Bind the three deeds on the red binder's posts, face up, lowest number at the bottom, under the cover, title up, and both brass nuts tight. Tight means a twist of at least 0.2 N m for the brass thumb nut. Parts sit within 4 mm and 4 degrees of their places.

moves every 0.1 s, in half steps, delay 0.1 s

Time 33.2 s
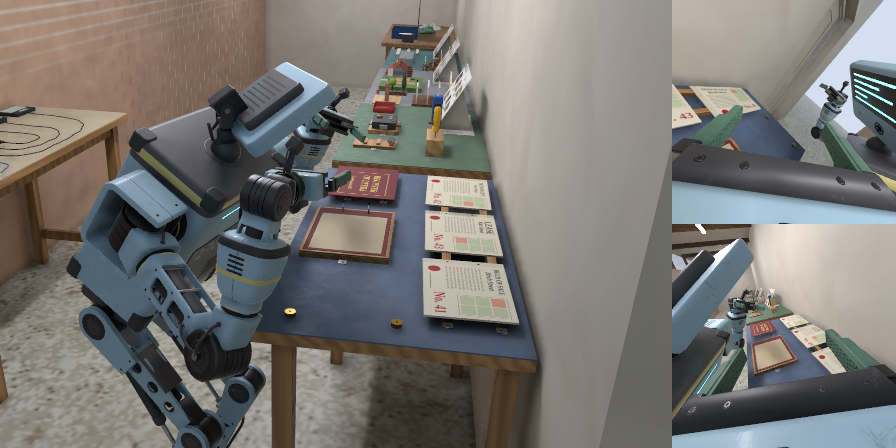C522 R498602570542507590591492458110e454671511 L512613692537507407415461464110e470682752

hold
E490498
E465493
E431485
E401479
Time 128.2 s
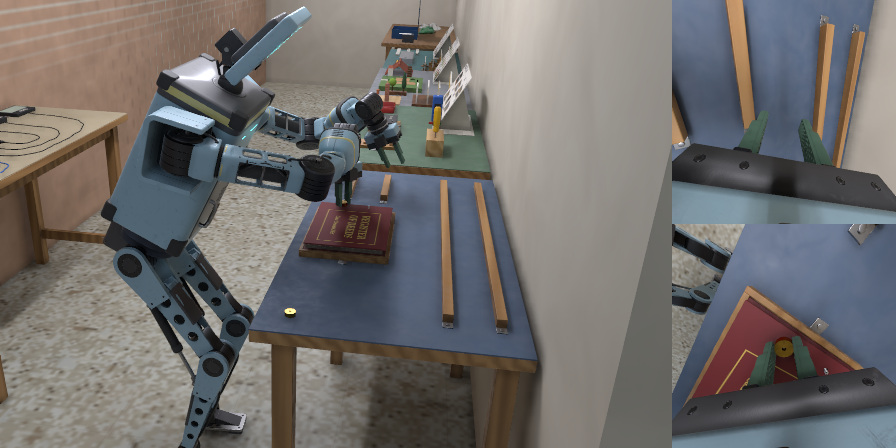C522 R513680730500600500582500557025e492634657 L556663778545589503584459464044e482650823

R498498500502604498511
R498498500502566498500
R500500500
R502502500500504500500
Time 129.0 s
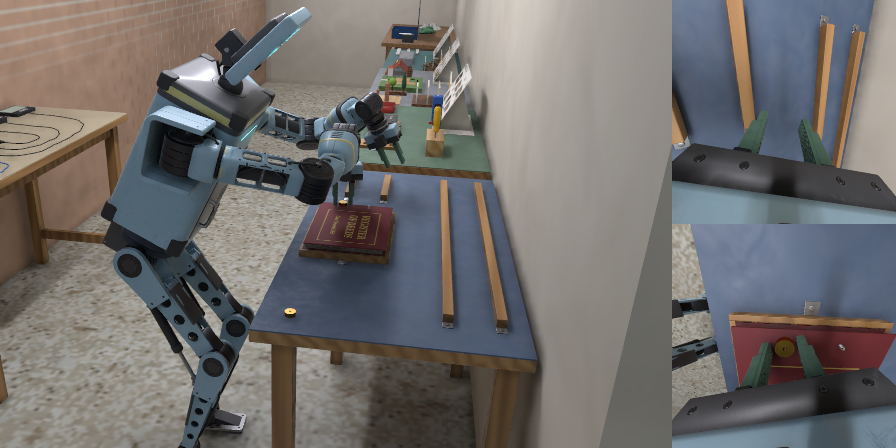C522 R513679730501600500597499524036e491636657 L556663778545589503584459464044e482650823

R500500500498388502500
R502500500500388502500
R500500500500388502500e506478496
R500500500498388502500
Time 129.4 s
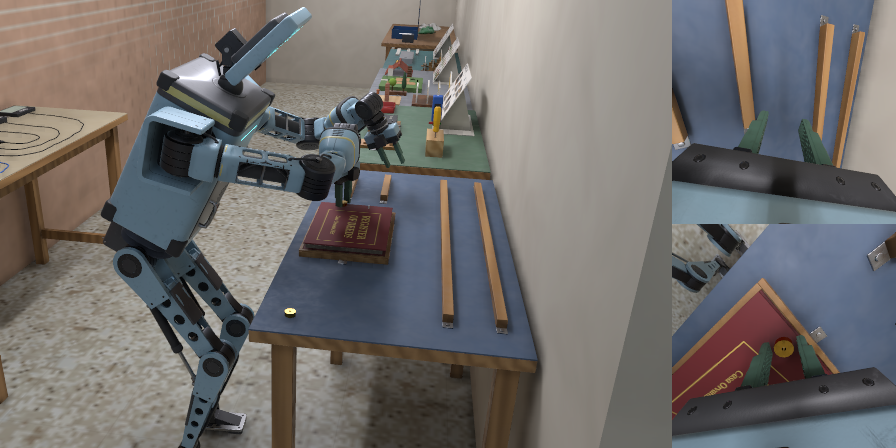C522 R513680730500600501548499588036e492634656 L556663778545589503584459464044e482650823

R500498500498388500500
R500500500498388502500
R500500500498388502500
R500500500498388502500e502486498
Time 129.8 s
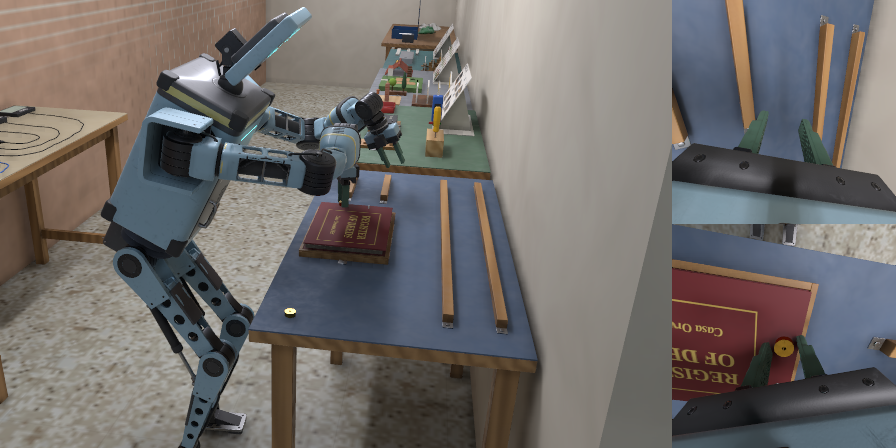C522 R513680730500600500466500594036e493630656 L556663778545589503584459464044e482650823

R500500500498388500500
R500500500498388500500
R500500500498388502500
R500500500498388502500e502488498
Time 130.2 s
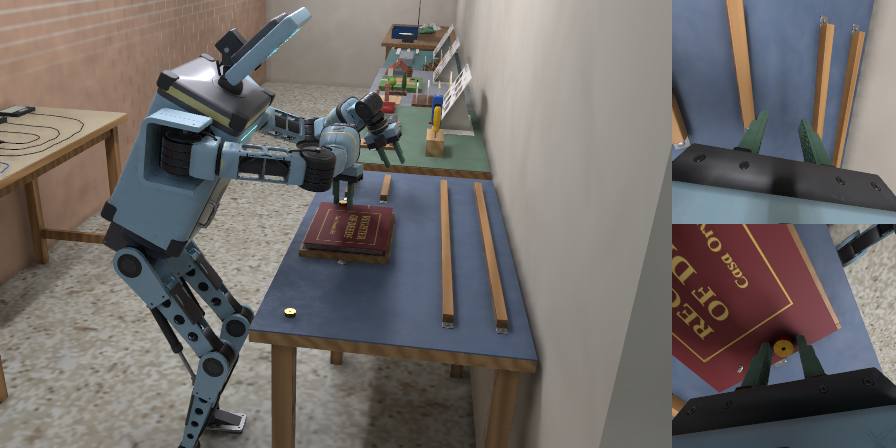C522 R513680730501600500407501537036e493628656 L556663778545589503584459464044e482650823

R500500500498394502500
R500500500500420502500
R500500500500446500500
R500500500500460500500
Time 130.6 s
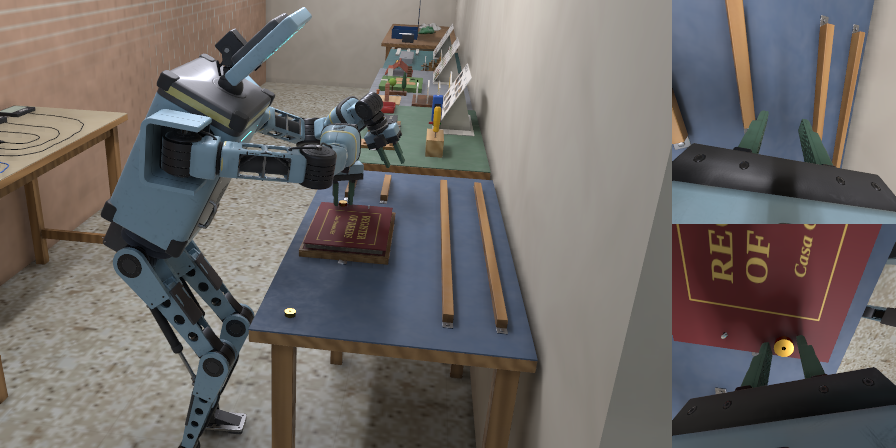C522 R513680730500600500404500471036e493626656 L556663778545589503584459464044e482650823

R500500500500464500500
R500500500500464500500
R500500500498458500500e500490500
R500500500498432500500
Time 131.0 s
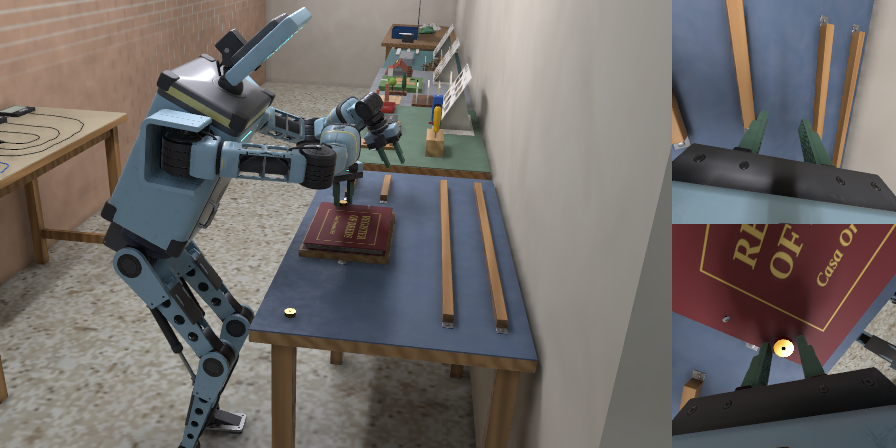C522 R513680730501600500417501445036e493626655 L556663778545589503584459464044e482650823

R500500500498404502500
R500500500498392502500
R500498500498388502500e500490498
R500500500498388502500
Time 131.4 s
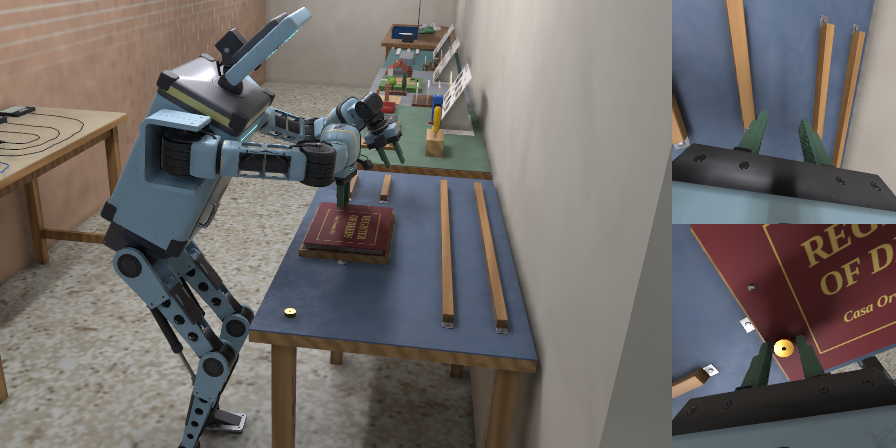C522 R513680730500600500473500404036e493625656 L556663778545589503584459464044e482650823

R502500500500388500500
R500502500500388502500
R500500500498388502500e500490498
R500500500498388500500
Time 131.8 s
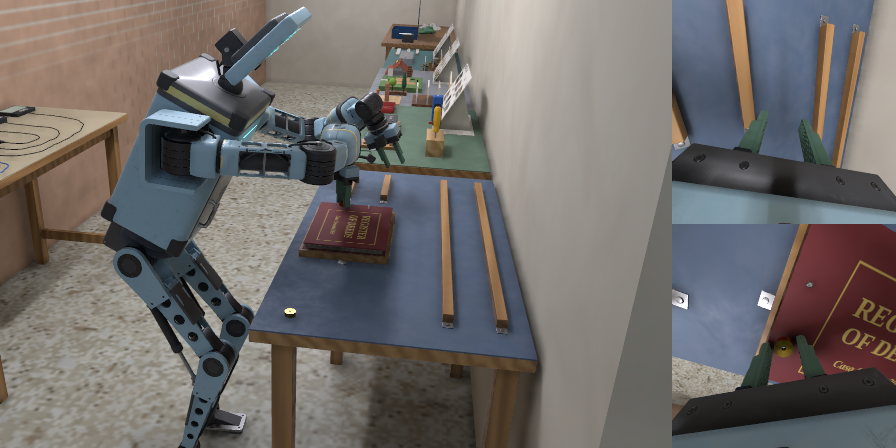C522 R513680730500600500554500416036e494624655 L556663778545589503584459464044e482650823

R500498500498396500500
R500500500500434502500
R500500500
R500500498500498500500
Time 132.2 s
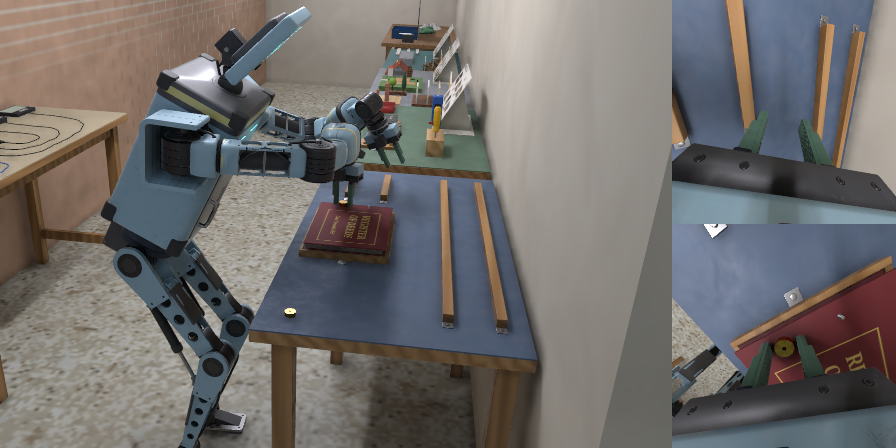C522 R513680730500600500592500461036e494622656 L556663778545589503584459464044e482650823

R500500500
hold
R500500500500500500500
R500500500500500500464
hold
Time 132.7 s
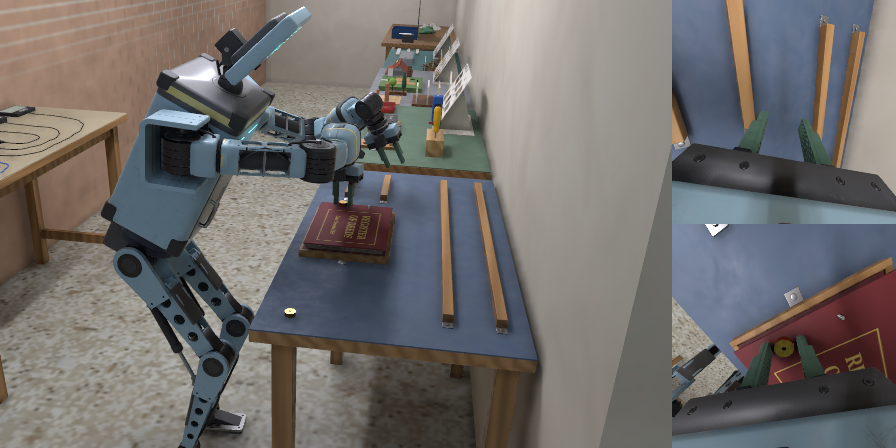C522 R513680730500600500592500461036e494623655 L556663778545589503584459464044e482650823

hold
hold
R500500500500524500500
R500500500500570500500e500498500
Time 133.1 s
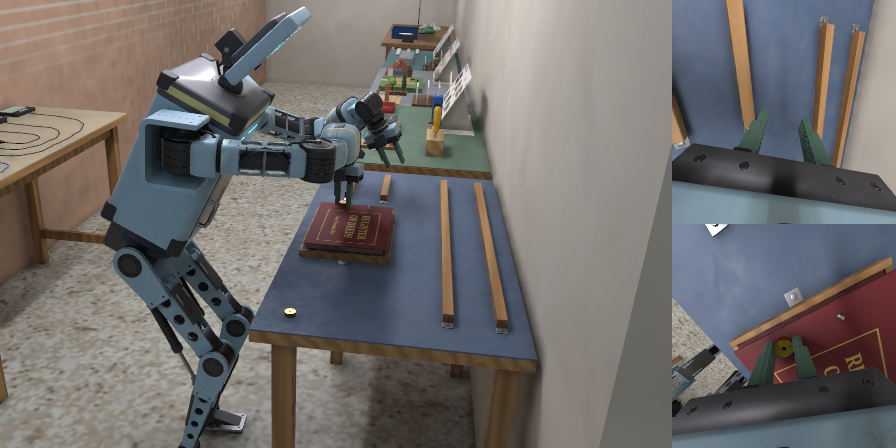C522 R513680730500600500591500459025e494623655 L556663778545589503584459464044e482650823

R500500500502602498500
R500500500502610498500
R500500500502610498500e500502500
R500500500502612498500
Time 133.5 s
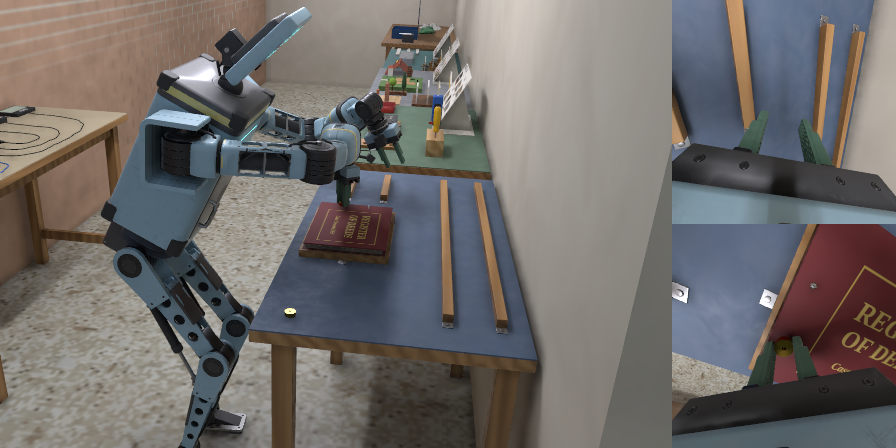C522 R513680730500600500541500409025e494623655 L556663778545589503584459464044e482650823

R500500502502612498500
R500500502502612500500
R500500502502612498500e500502500
R500500502502612498500
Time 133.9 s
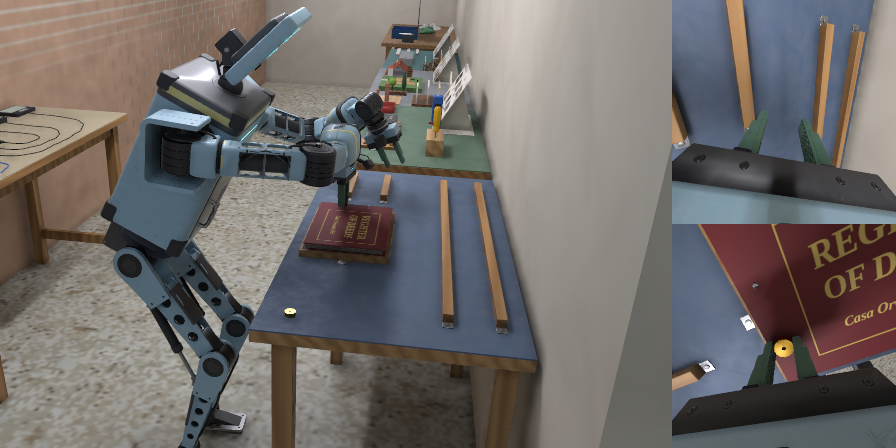C522 R513680730500600500459500409025e493625656 L556663778545589503584459464044e482650823

R500500502502612498500
R500498502502612498500
R500498502504612498500e500504498
R500498502504612498500
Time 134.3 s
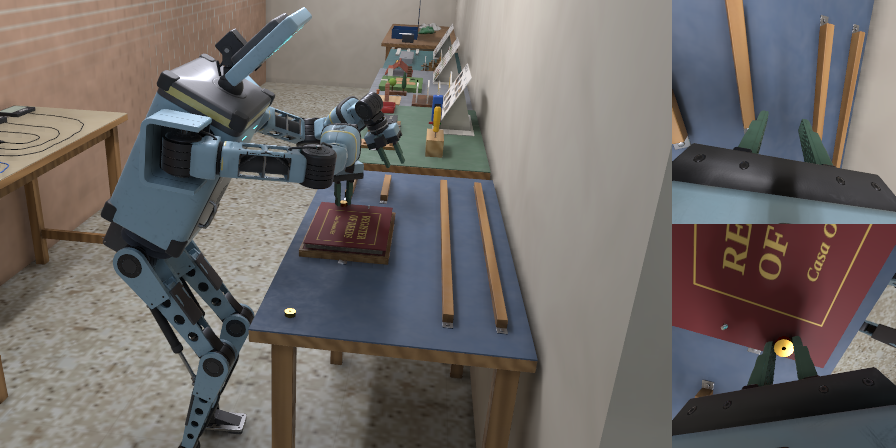C522 R513680730500600499405500470025e493626656 L556663778545589503584459464044e482650823

R500498502502596498500
R500498502502566498500
R500498502502544498500
R500498500500538498500
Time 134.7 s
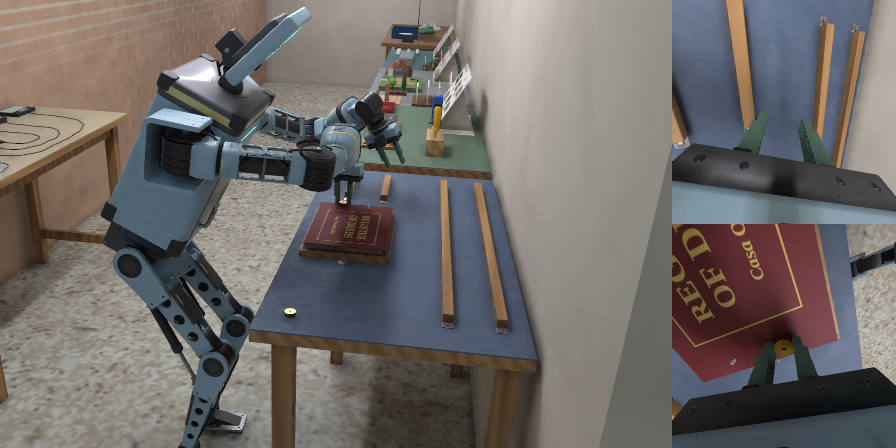C522 R513680730500600500405500530025e493628656 L556663778545589503584459464044e482650823

R500498500500536498500e500496500
R500498502500536498500
R500498502500554498500
R500498500502584498500
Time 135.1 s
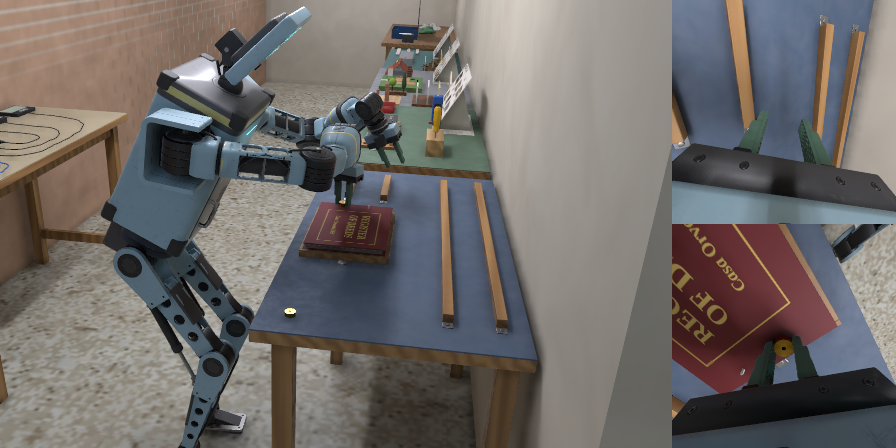C522 R513680730500600500418500557025e493628656 L556663778545589503584459464044e482650823

R500498500502586498500e500504498
R500498500500564498500
R500498500500544498500
R500498500500538500500
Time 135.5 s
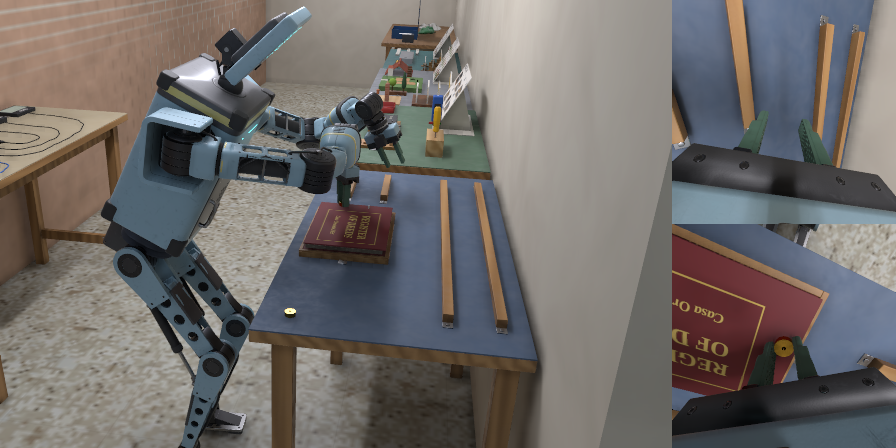C522 R513680730500600500459500591025e493629656 L556663778545589503584459464044e482650823

R500498500500538500500
R500498500500538498500
R500498500502552498500
R500498500502582498500e500504500
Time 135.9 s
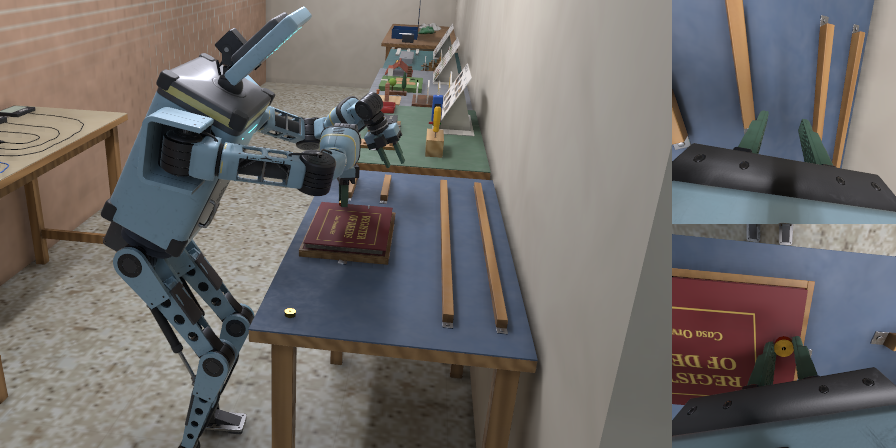C522 R513680730501600500488500599025e493630656 L556663778545589503584459464044e482650823

R500498500502604500500
R500498500502612500500
R500498500502612498500e498512502
R500498500502612498500
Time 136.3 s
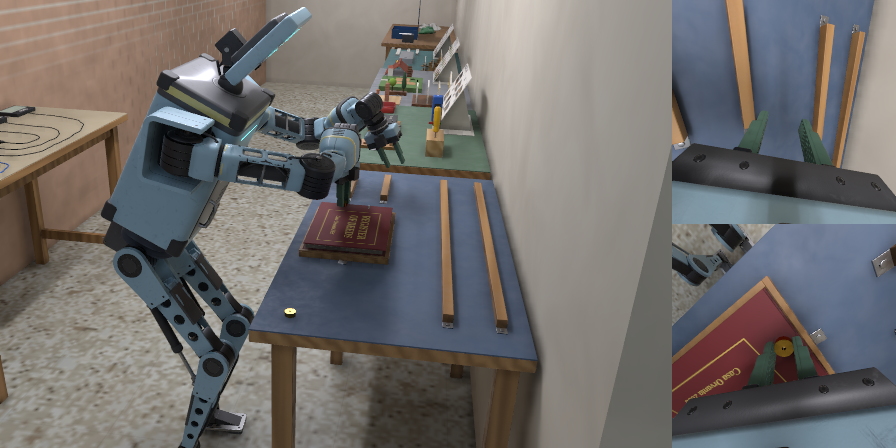C522 R513680730500600500560500580025e492633656 L556663778545589503584459464044e482650823

R500498500502612498500
R498498502502612498500e496514502
R498498502502586498511
R500498502502542498500
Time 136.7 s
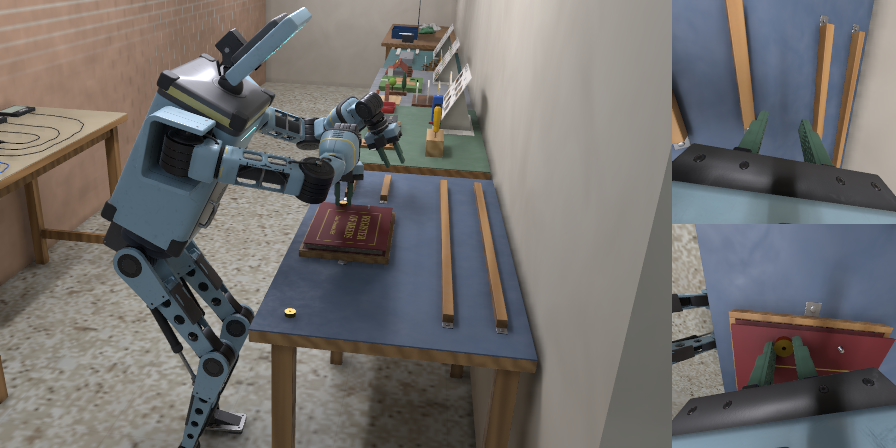C522 R513680730500600500599500511025e491636657 L556663778545589503584459464044e482650823

hold
hold
R500502498500474500500
R500502498498430500500
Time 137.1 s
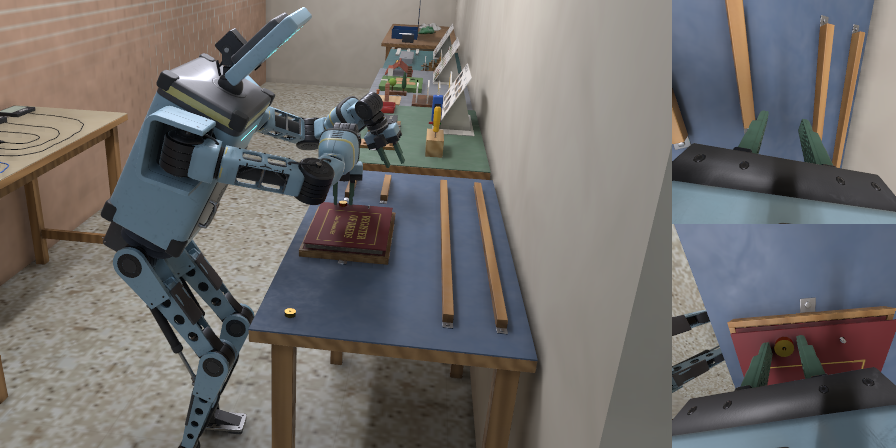C522 R513679730500600500600500503036e491637657 L556663778545589503584459464044e482650823

R500500500498398500500e504482496
R500500500498388502500
R500500500498388502500
R500500500498388502500e504484496
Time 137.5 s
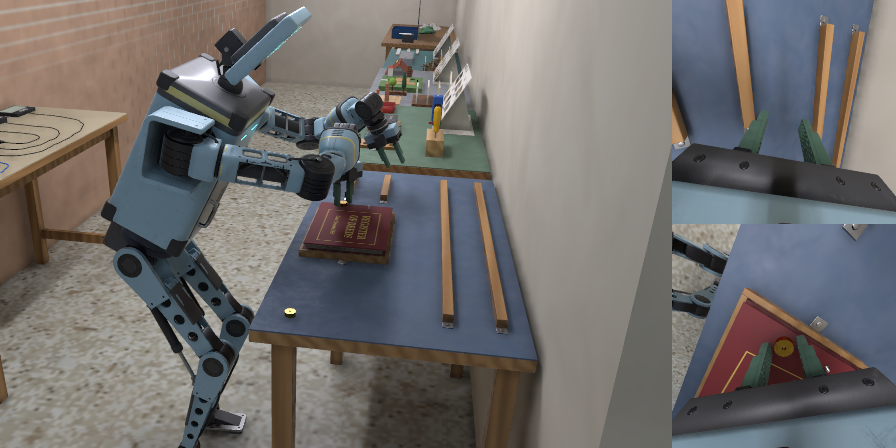C522 R513680730500600500572500570036e492634657 L556663778545589503584459464044e482650823

R500500500498388502500
R500500500498388502500
R500500500500388502500e504486496
R500500500500388502500
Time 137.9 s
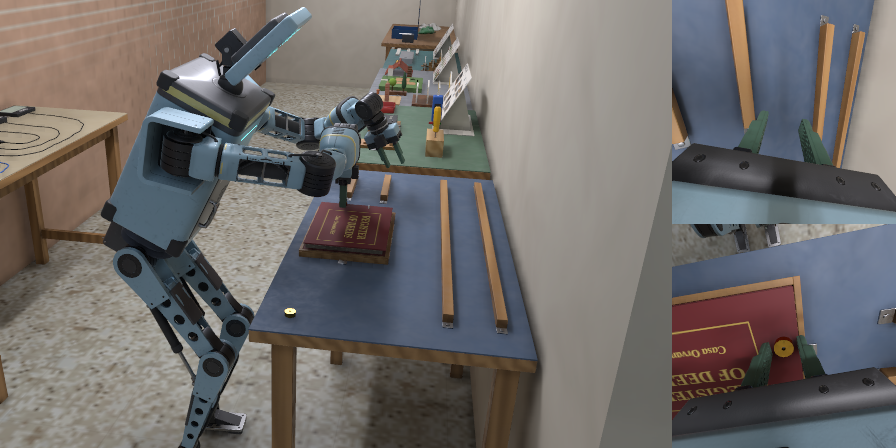C522 R513680730500600500496500600036e492631656 L556663778545589503584459464044e482650823

R500500500498388500500
R500500500498388500500
R500500500498388502500e502484498
R500500498498388502500
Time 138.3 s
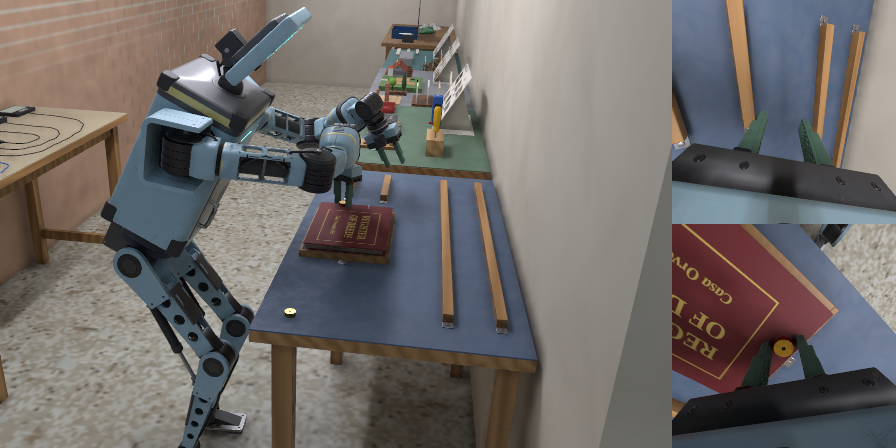C522 R513680730501600500423500563036e493629656 L556663778545589503584459464044e482650823

R502500500498388502500
R500500500498388502500
R500500500498386500500
R500500500500386500500e502488498
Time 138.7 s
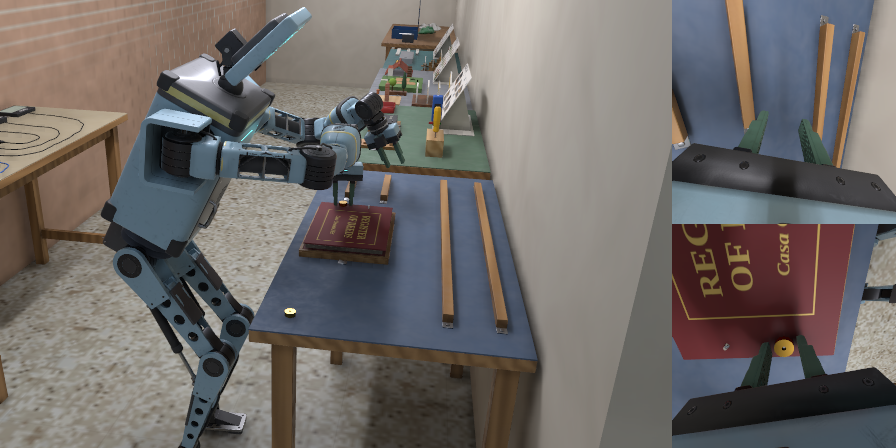C522 R513680730500600500401500484036e493627656 L556663778545589503584459464044e482650823

R500500500498388502500
R500500500498388502500
R500500500498404502500
R500500500500434500500
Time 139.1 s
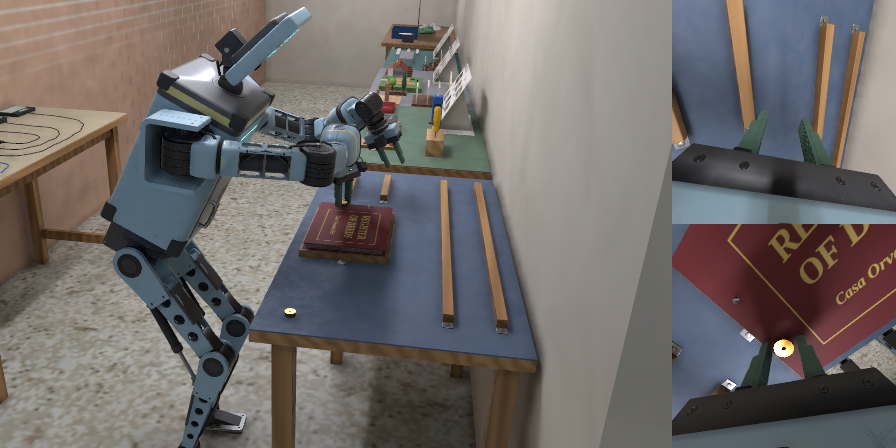C522 R513680730500600500445500416036e493625656 L556663778545589503584459464044e482650823

R500500500500456500500
R500500500500462500500e500492498
R500500500500464500500
R502500500500464500500
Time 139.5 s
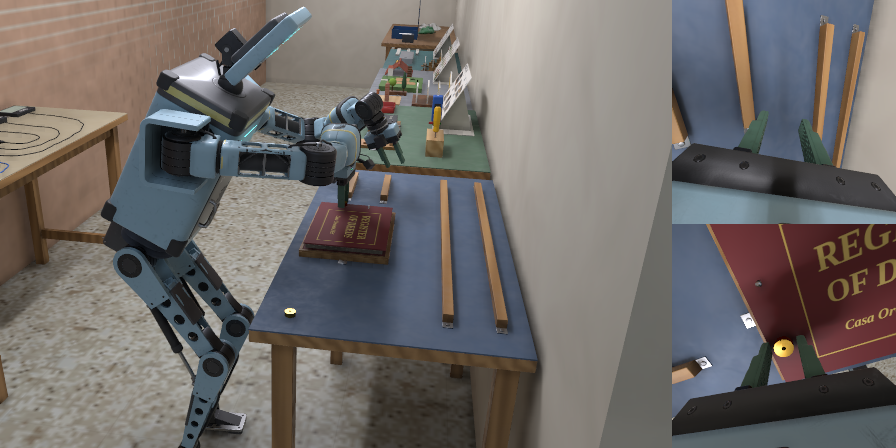C522 R513680730501600500478500403036e493624655 L556663778545589503584459464044e482650823

R500502500498446502500
R500500500498416502500
R500500500500422500500
R500500500500460500500
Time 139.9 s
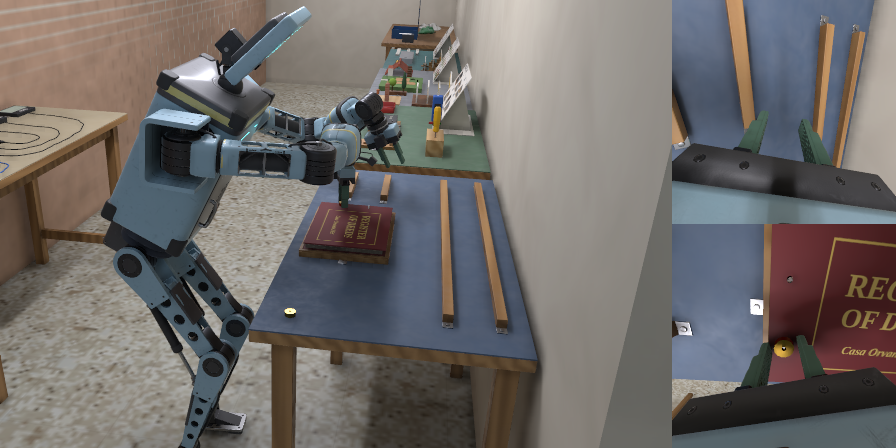C522 R513680730500600500525500403036e493624656 L556663778545589503584459464044e482650823

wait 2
R500500500500500500500
hold
R500500500500500500464
hold
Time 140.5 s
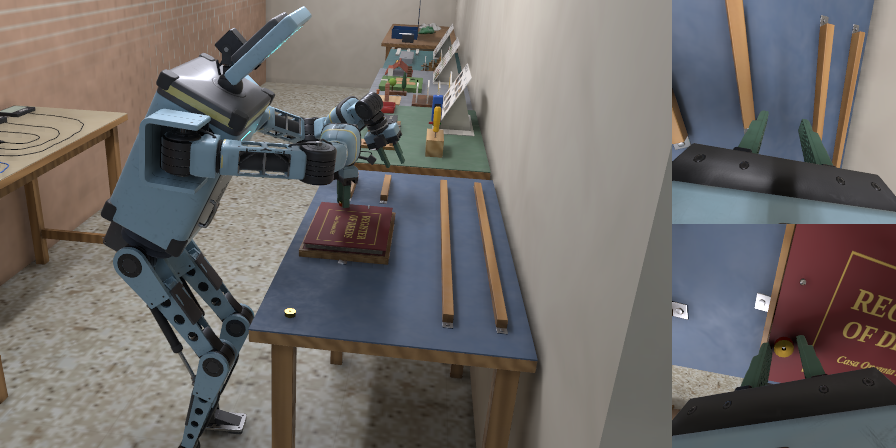C522 R513680730500600500535500406036e493624656 L556663778545589503584459464044e482650823

hold
hold
R500500500500524500500e500496498
R500500500502568498500
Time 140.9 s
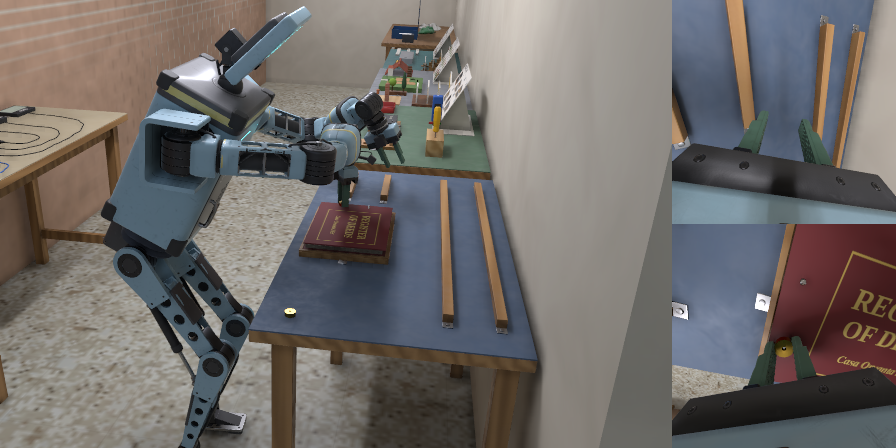C522 R513680730500600500535500406023e493624656 L556663778545589503584459464044e482650823

R500500500502600498500
R500500500502610498500e500502498
R500500500502610498500
R500500500502610498500
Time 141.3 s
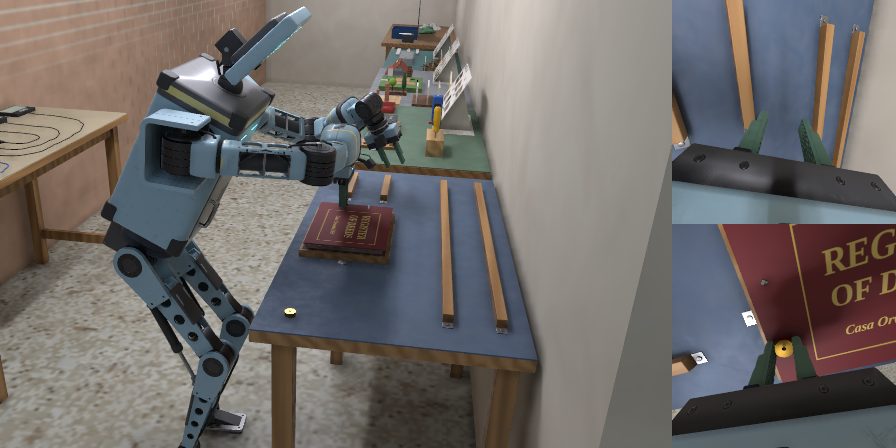C522 R513680730500600500472500404023e493624656 L556663778545589503584459464044e482650823

R500500500502610498500e500506498
R500500500502610498500
R500500500502610498500
R498500500502610498500e500506496
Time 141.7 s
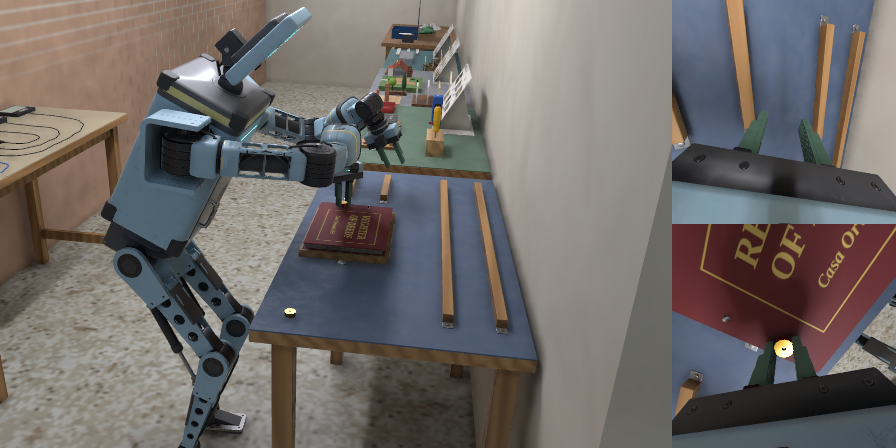C522 R513680730500600500410500455023e493625656 L556663778545589503584459464044e482650823

R498500500502598496500
R498500500502574496500
R498500500502552498500
R498500500500532500500
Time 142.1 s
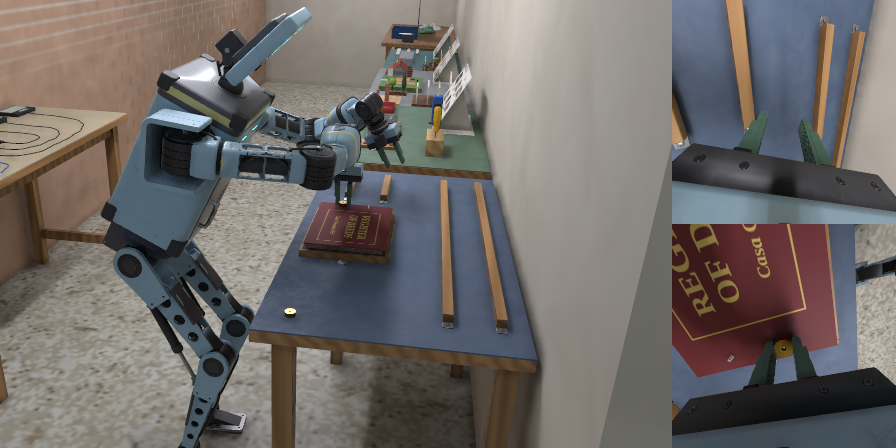C522 R513680730500600500403500524023e493627656 L556663778545589503584459464044e482650823

R498500500500522500500
R500500500500494500500
hold
hold
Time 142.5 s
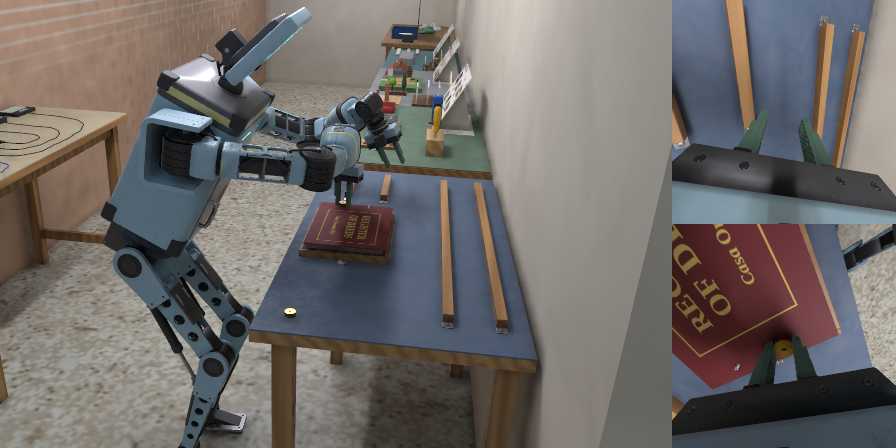C522 R513680730500600500407500536023e493628656 L556663778545589503584459464044e482650823

hold
hold
R500500500500514500500
R500500500500530500500
R500500500500524500500
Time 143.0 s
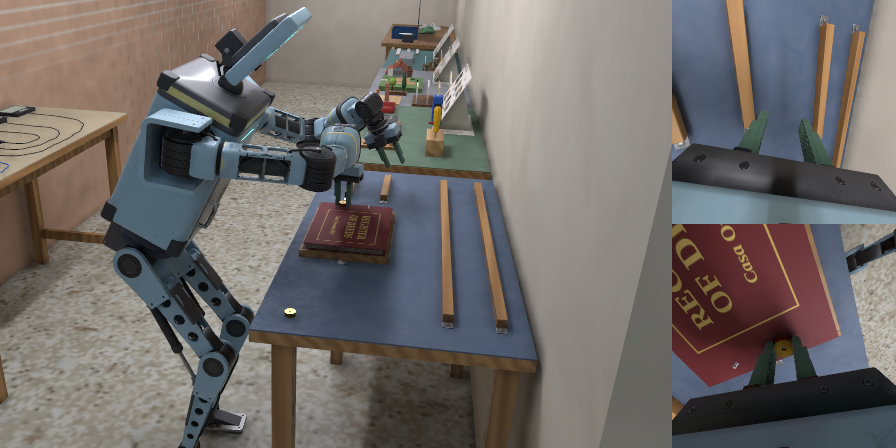C522 R513680730500600500407500537023e493628656 L556663778545589503584459464044e482650823

hold
hold
R500500500500504500521
hold
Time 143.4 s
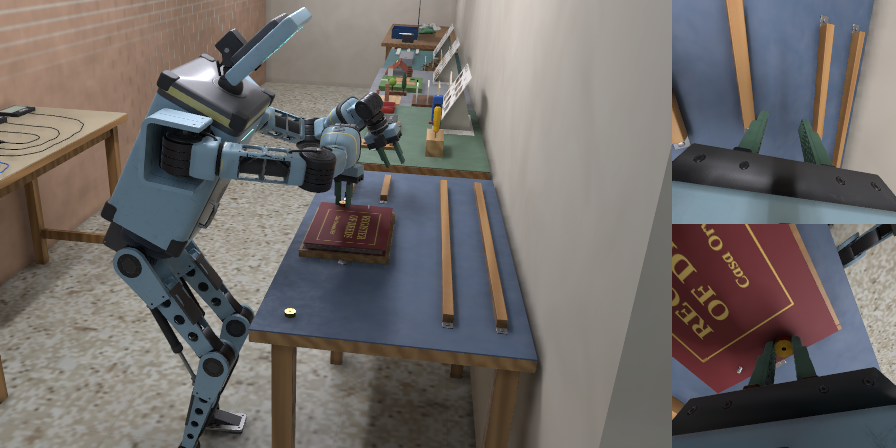C522 R513680730500600500411500546023e493628656 L556663778545589503584459464044e482650823

hold
hold
R500498500
R500490500
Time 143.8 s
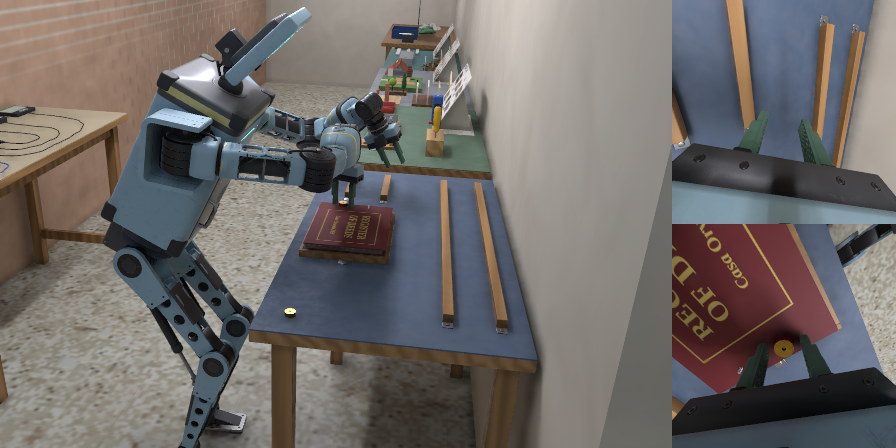C522 R513680730500600500412500547044e493628656 L556663778545589503584459464044e482650823

R500478496500500498500
R500466476502504496500
R501460450504510494500
R501462418503516492500e506484409
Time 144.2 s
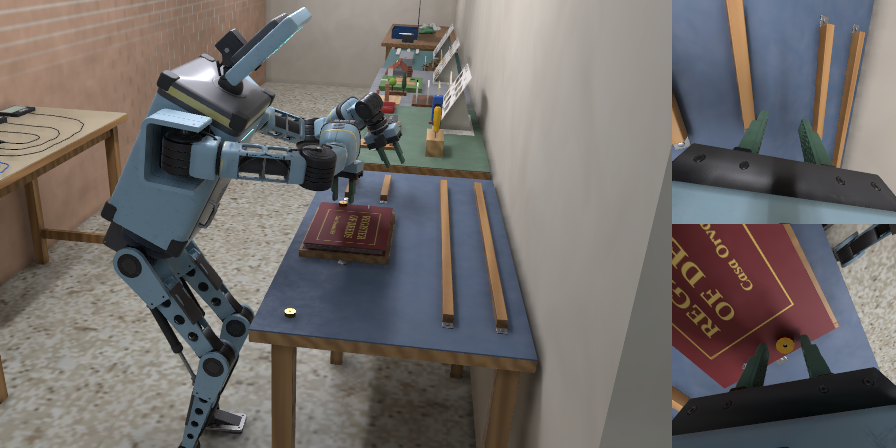C522 R513675728502600500412501548044e494626653 L556663778545589503584459464044e482650823

R501468394505522490500e501484386
R502470382505524488500e492486374
R502472378505524488500e480490371
R502470378505524488500
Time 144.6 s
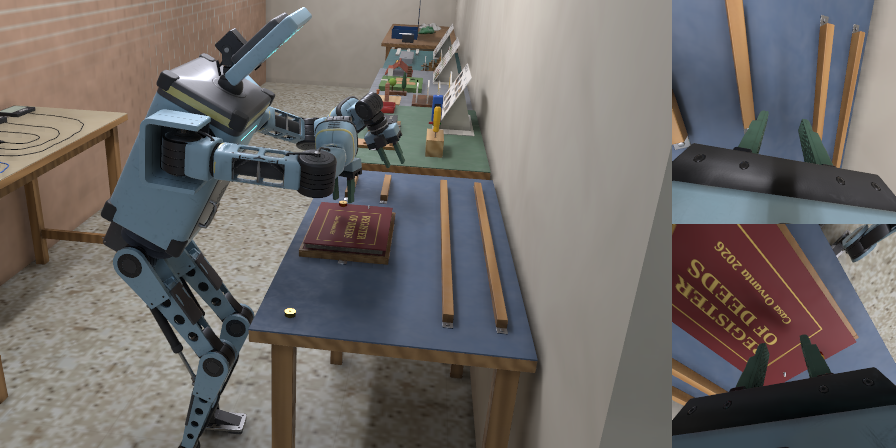C522 R513668707510599503421506561044e493623630 L556663778545589503584459464044e482650823

R502470378505526488500
R500474380505524488500
R500472382505524488500
R501474394505522490500
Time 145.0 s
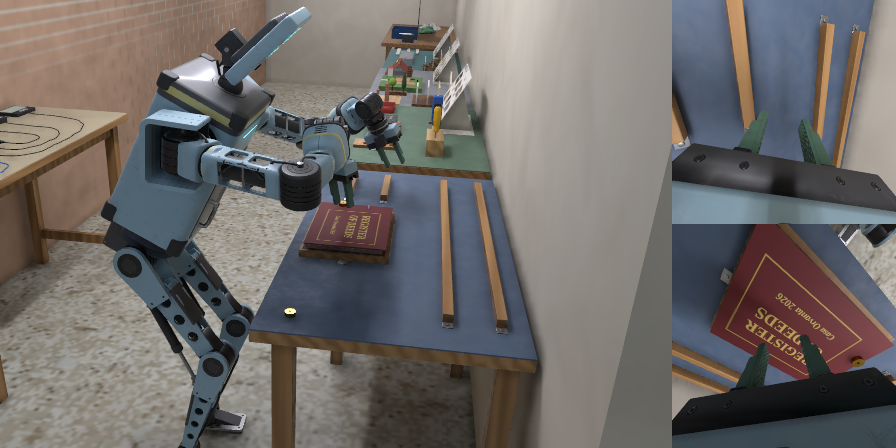C522 R512662680521598505434511574044e484622604 L556663778545589503584459464044e482650823

R500480412503518492500e445490421
R502486440502512494500
R502492464502508496500
R501496484
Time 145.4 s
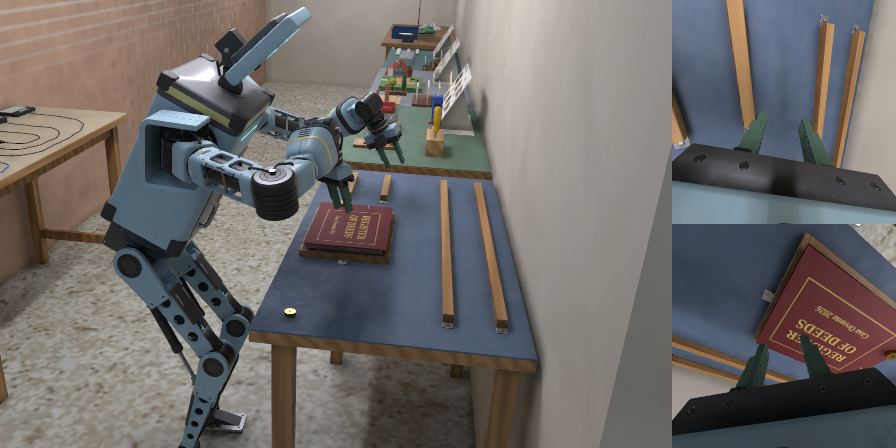C522 R512657661529596504446512583044e473620588 L556663778545589503584459464044e482650823

hold
hold
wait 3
R500500502
hold
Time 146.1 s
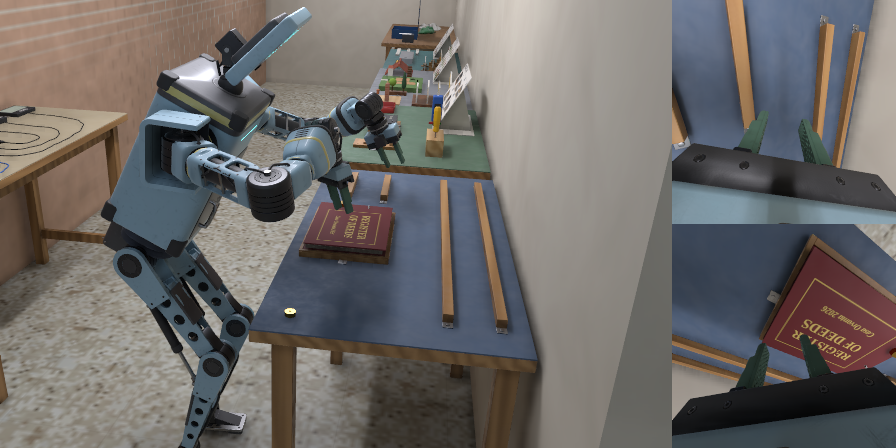C522 R512656659530595504447512584044e471620586 L556663778545589503584459464044e482650823

hold
hold
R493506480496492500500
R483512457490482501500
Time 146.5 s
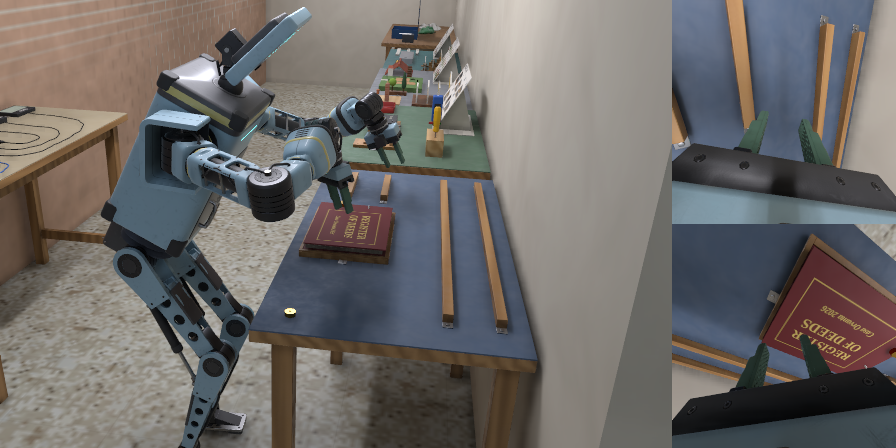C522 R512657659530595504446513583044e471620586 L556663778545589503584459464044e482650823

R473520426484470501500
R464526402480460501500
R457528389478454503500
R456528385476452504500
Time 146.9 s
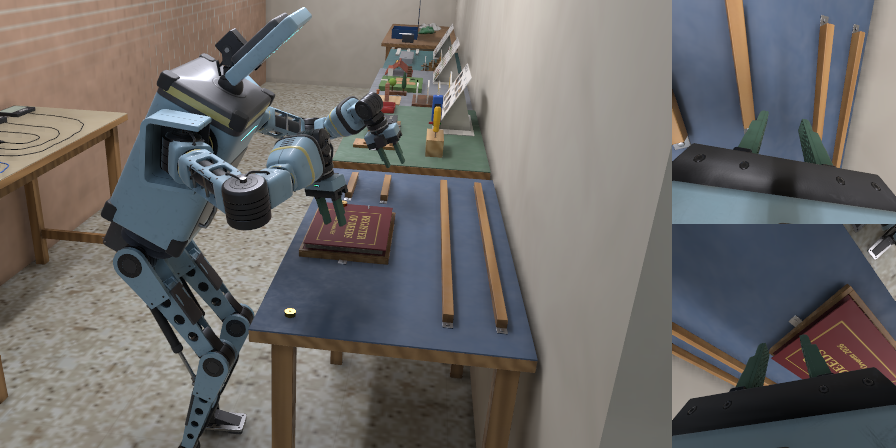C522 R505661642529596499428522566044e459621576 L556663778545589503584459464044e482650823

R456530385474452506500
R456530385474452508500
R457530387476452508500
R457528387477452510500
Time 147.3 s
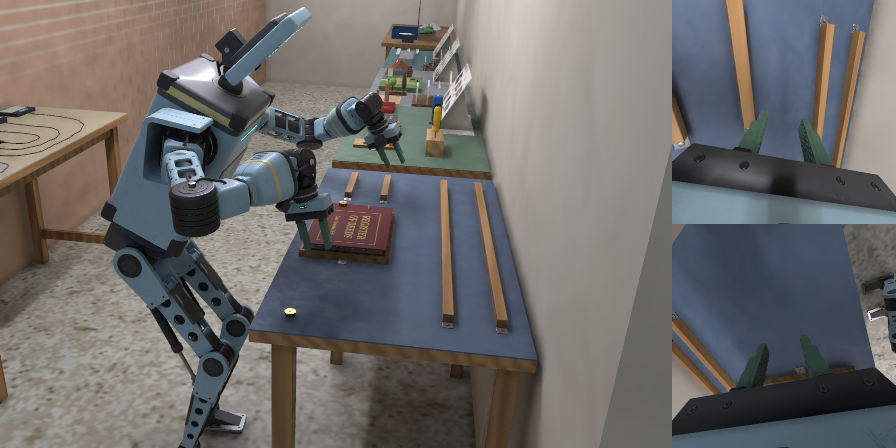C522 R496668617526596492409527531044e435621564 L556663778545589503584459464044e482650823

R457528387477452512500
R457528389479454511500
R461526398481458511500
R466522414483464509500
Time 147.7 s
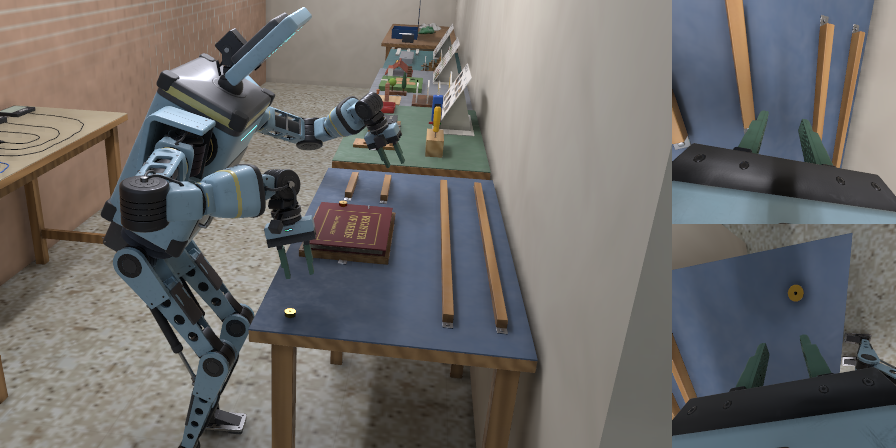C522 R486674592523596485403522494044e411618560 L556663778545589503584459464044e482650823

R476516437488474507500
R485508459492482505500
R493504480
R498502494498498502500
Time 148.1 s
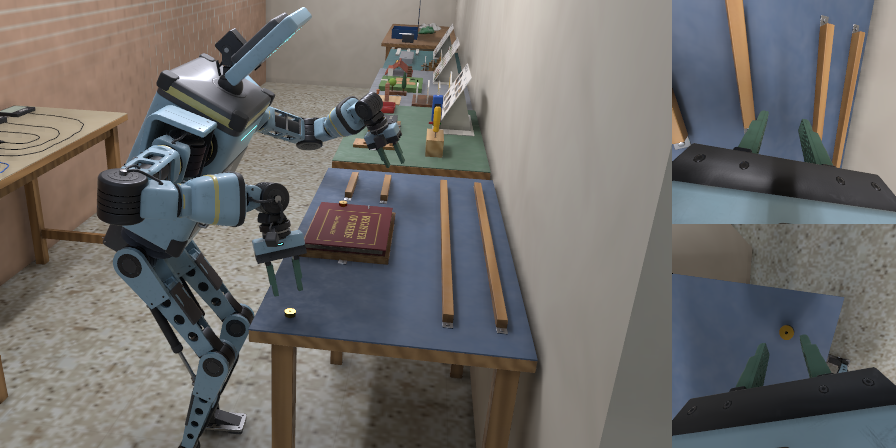C522 R481677580522596481405516475044e399615561 L556663778545589503584459464044e482650823

hold
hold
hold
R502504500504500504500
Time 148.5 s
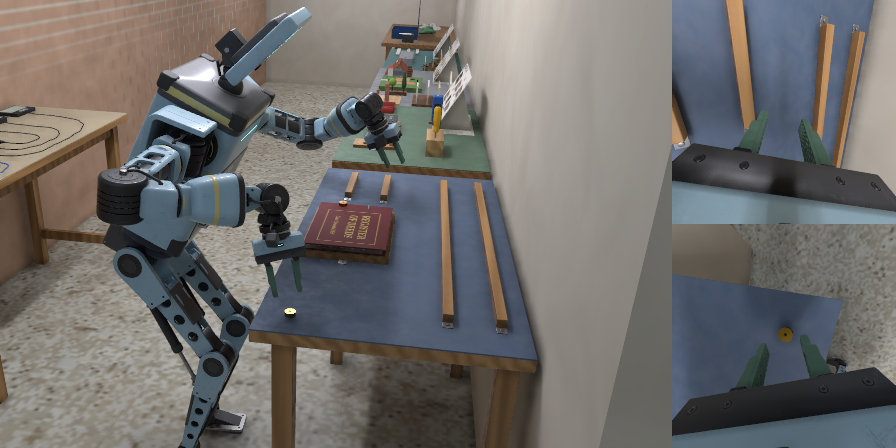C522 R481677580521596481405516475044e399615561 L556663778545589503584459464044e482650823

R502510500509500507500
R504520498513500513500
R506528496517500519500
R508530495520500523500
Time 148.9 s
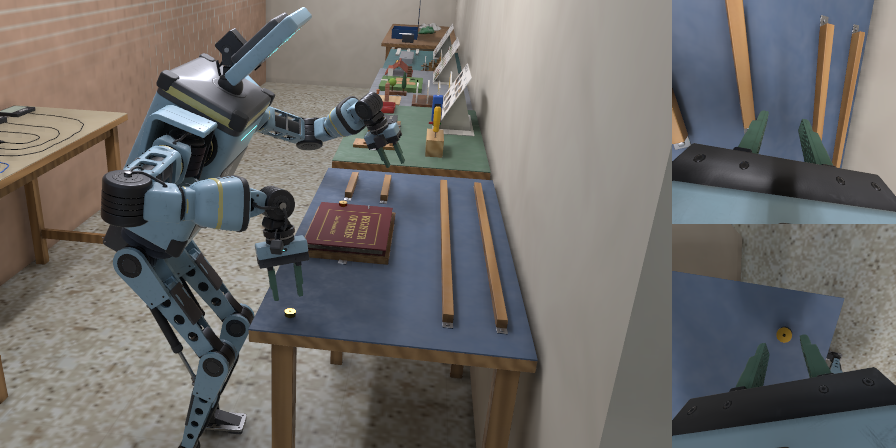C522 R482680580514598488404510475044e402616561 L556663778545589503584459464044e482650823

R506530498517500521500
R504530498511500513500
R500528498507500508500
R500522498
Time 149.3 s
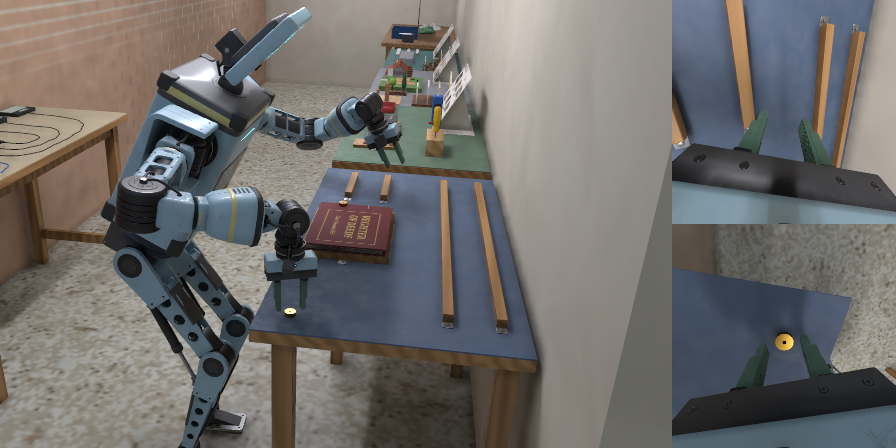C522 R483686579501600499403501476044e409619560 L556663778545589503584459464044e482650823

R500518500
R500510500
R500504500
hold
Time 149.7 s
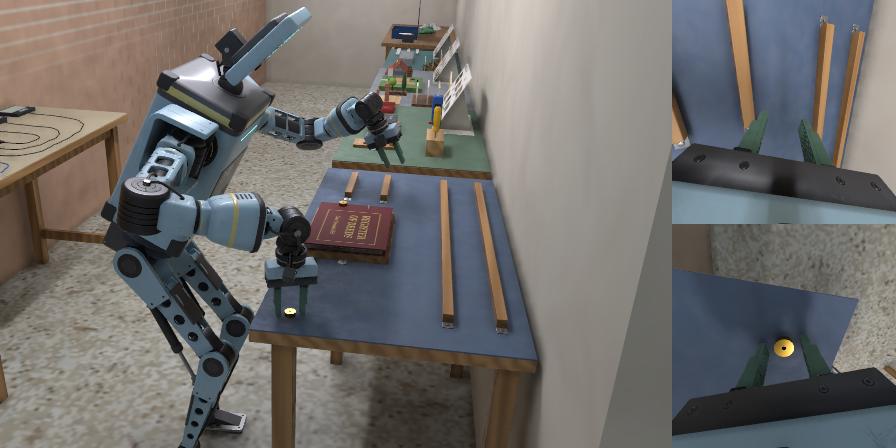C522 R483690579500600500403500476044e410619560 L556663778545589503584459464044e482650823

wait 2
R500500500500500500460
R500500500500500500460
R500500500500500500460
R502500500500500500473
